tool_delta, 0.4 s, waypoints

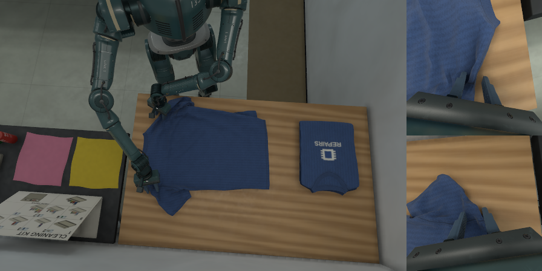R -260 1210 0, 10 84 -54, -98 0 -19, 36. L -237 1218 383, -11 97 -21, -85 2 52, 36. Base. Camera 2018, -1 98 22, 100 1 0

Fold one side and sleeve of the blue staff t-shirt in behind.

R509514350500487508500 L509487366500494490500 B500500500
